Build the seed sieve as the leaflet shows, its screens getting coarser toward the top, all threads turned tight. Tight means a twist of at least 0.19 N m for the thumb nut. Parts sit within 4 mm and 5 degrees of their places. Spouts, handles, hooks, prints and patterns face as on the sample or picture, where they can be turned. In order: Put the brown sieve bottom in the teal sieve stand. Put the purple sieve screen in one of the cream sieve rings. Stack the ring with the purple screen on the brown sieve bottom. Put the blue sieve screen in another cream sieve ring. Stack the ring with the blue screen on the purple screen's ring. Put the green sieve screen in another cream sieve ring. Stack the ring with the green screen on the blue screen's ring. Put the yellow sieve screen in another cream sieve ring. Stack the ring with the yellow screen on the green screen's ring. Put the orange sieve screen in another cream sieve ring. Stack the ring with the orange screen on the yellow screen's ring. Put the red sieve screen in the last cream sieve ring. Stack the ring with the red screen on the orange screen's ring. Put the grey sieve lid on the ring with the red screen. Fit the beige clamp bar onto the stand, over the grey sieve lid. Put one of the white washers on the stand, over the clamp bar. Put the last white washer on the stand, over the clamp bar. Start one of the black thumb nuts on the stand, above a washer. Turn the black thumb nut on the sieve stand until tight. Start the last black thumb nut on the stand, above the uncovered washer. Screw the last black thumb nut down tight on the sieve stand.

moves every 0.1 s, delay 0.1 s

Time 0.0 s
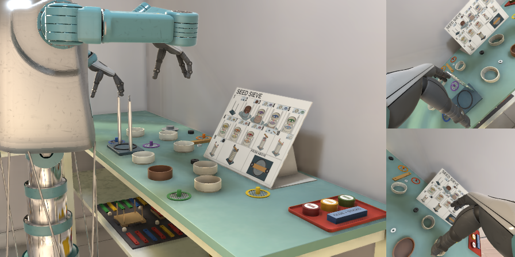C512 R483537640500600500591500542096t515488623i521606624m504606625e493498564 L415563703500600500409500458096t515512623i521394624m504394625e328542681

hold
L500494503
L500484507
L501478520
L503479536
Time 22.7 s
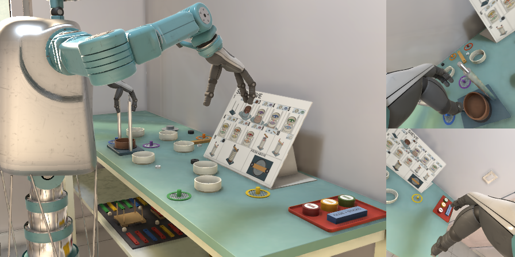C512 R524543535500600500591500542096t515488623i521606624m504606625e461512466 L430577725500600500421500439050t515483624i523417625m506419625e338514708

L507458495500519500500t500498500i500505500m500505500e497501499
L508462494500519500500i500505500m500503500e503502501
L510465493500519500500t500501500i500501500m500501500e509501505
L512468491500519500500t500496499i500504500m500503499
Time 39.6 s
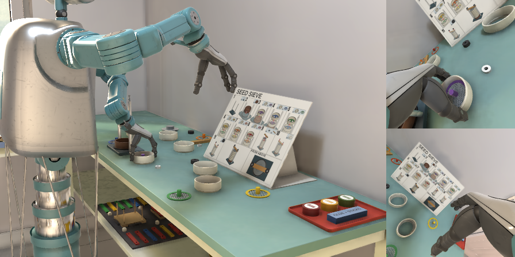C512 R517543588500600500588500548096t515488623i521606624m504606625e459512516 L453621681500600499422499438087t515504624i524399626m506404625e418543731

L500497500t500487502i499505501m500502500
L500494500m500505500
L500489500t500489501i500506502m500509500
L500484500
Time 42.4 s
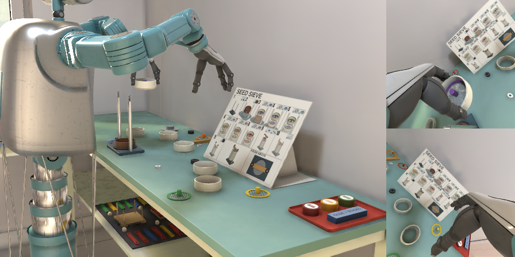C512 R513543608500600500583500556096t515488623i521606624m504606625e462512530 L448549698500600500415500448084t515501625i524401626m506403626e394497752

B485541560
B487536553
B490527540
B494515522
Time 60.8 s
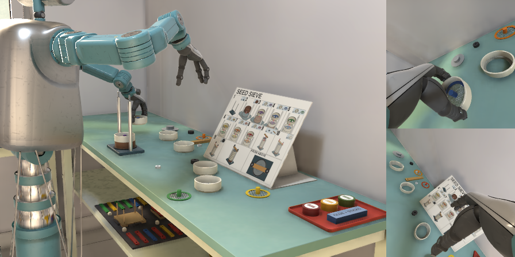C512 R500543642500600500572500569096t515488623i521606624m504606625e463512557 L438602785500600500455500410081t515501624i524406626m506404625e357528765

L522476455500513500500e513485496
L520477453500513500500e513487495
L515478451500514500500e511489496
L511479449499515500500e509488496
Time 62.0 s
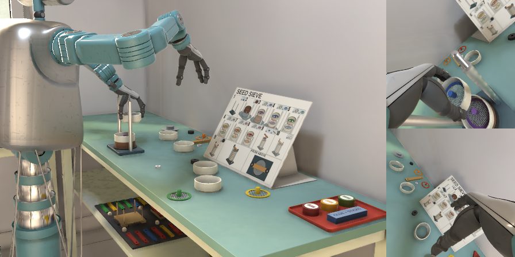C512 R500543642500600500572500569096t515488623i521606624m504606625e463512557 L432592728500600500414501449080t515500624i524406626m506404625e360522764

L486523493499504500500
L493518497
L497510499
hold
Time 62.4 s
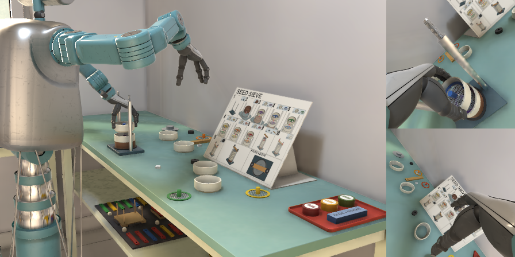C512 R500543642500600500572500569096t515488623i521606624m504606625e463512557 L428600726501600500412500452080t515500624i524406626m506404625e358527764

hold
hold
L502502498500500501500
L503504496501500501500
L502505496e507500497
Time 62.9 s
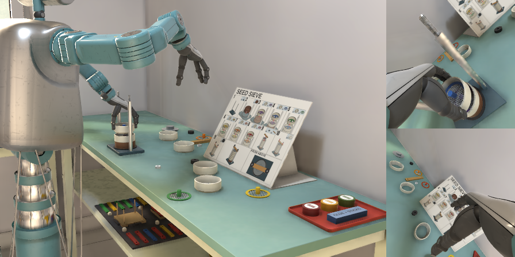C512 R500543642500600500572500569096t515488623i521606624m504606625e463512557 L429601725500600500412500452080t515500624i524406626m506404625e359528764

L501505499
L500505500
L500505500
L500505500
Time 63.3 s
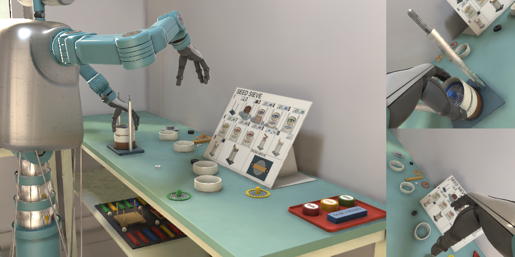C512 R500543642500600500572500569096t515488623i521606624m504606625e463512557 L429603725500600500412500452080t515500624i524406626m506404625e360528763

L500505500
hold
L500501500
hold
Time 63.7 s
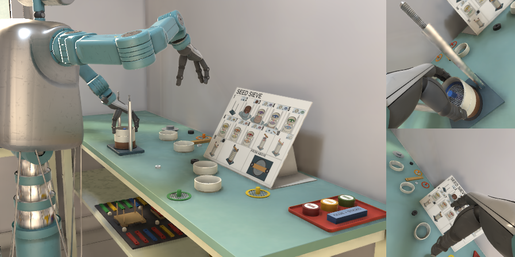C512 R500543642500600500572500569096t515488623i521606624m504606625e463512557 L429604725500600500412500452080t515500624i524406626m506404625e360529763

Lt499485500i500506500m501508500
hold
Lt500493500i500503500m500504500
Lt501500500i499500500m499500500
L500499500t501501500i499499500m499499500
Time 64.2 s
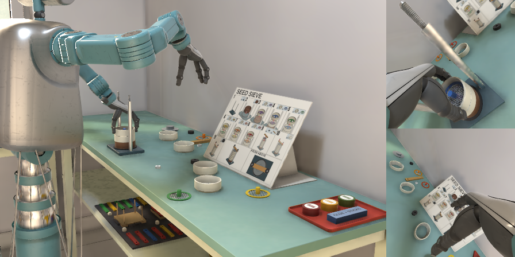C512 R500543642500600500572500569096t515488623i521606624m504606625e463512557 L429604725500600500412500452081t514501624i524406625m506404625e360529763

Lt500501500i500498500m500498500
Lt500502500i500497500m500498500
L500499500t500502501i500497501m500497500
L500496500t500509499i500492499m500492500
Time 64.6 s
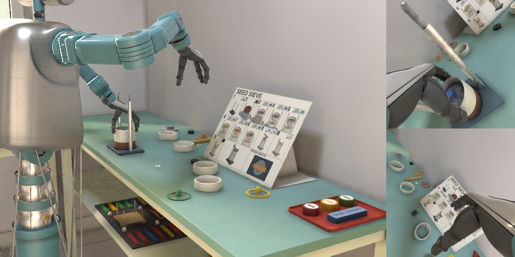C512 R500543642500600500572500569096t515488623i521606624m504606625e463512557 L429604725500600500412500452087t515504624i524402626m506401625e360529763

L500490500t500509499i500493499
L500485500m501495500
L500482500i500497499
L500485500
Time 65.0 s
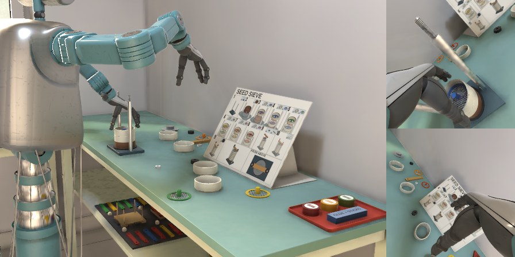C512 R500543642500600500572500569096t515488623i521606624m504606625e463512557 L429598725500600500412500452096t515513623i524395624m506394625e359526764

L500492500
Lt500499500
hold
hold
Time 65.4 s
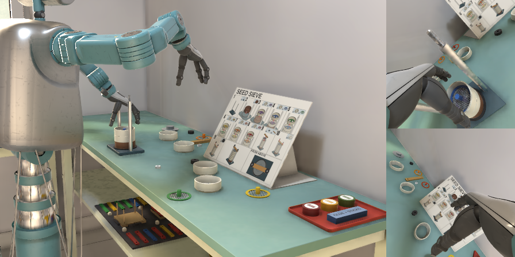C512 R500543642500600500572500569096t515488623i521606624m504606625e463512557 L429596725500600500412500452096t515512623i524394624m507394625e359525764

hold
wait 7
L499489502e499490502
L498477504499499500500e495483505
L494466510499498500500e488477508
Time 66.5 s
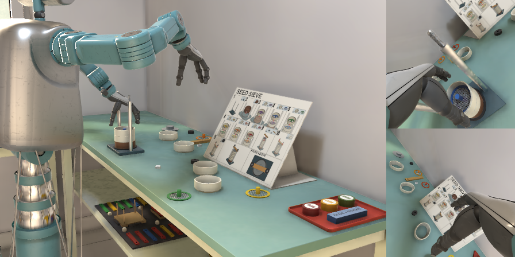C512 R500543642500600500572500569096t515488623i521606624m504606625e463512557 L429593725500600500412500452096t515512623i524394624m507394625e358522765

L489460516500497500500e481474510
L486456522500496500500e474471511
L483457525500495500500e469472510
L480458528500495500500e465474508
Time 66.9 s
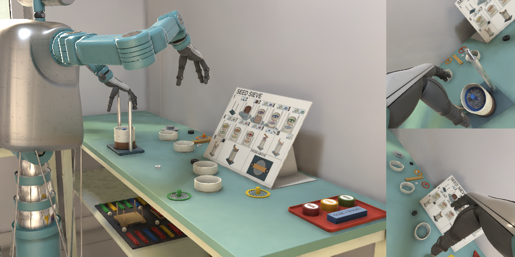C512 R500543642500600500572500570096t515488623i521606624m504606625e463512557 L424577733500600500415500448096t515512623i524394624m507394625e348510769

L478459529500495500500e461476507
L475462530500495501500
L473464531500495501500
L470467531500495500500
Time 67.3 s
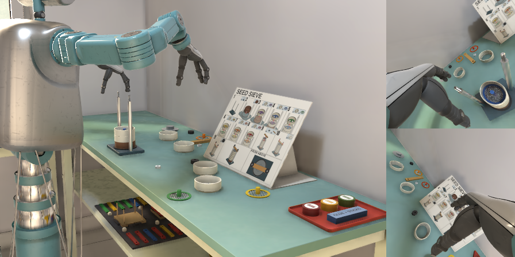C512 R500543642500600500572500569096t515488623i521606624m504606625e463512557 L416562743500600500418500442096t515512623i524394624m507394625e335503771

L467470531500495500500
L464474531500495501500
L462477531500495501500e452498491
L459481531500495500500
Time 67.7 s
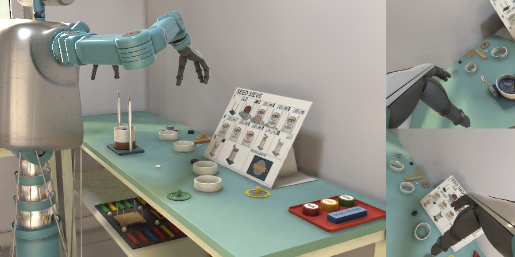C512 R500543642500600500572500570096t515488623i521606624m504606625e463512557 L400548758500600499423500436096t515512623i524394624m507394625e310501770

L457485530500495500500
L456488530500496501500
L456490530501497501500
L457493530
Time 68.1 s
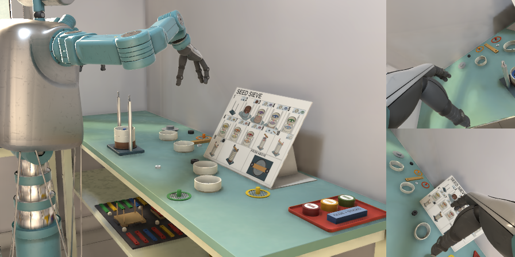C512 R500543642500600500572500569096t515488623i521606624m504606625e463512557 L382542771500600499427500431096t515512623i524394624m507394625e290506763

L459495529
L465499526
L471502522
L480506516
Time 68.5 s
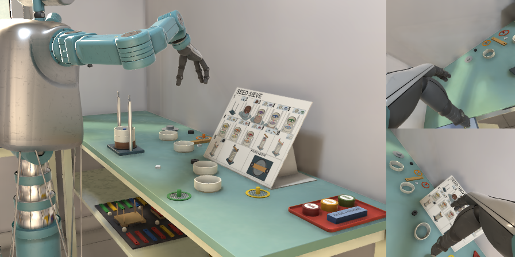C512 R500543642500600500572500569096t515488623i521606624m504606625e463512557 L366540782500600500428500431096t515512623i524394624m507394625e277512755

L488508510
L495507505
hold
hold
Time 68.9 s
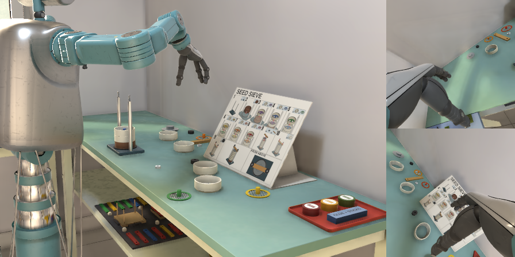C512 R500543642500600500572500569096t515488623i521606624m504606625e463512557 L361543786500600500428500431096t515512623i524394624m507394625e275513753

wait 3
R499500501
R498500502502501502500
R495501505505502506500
R492501508508504509500
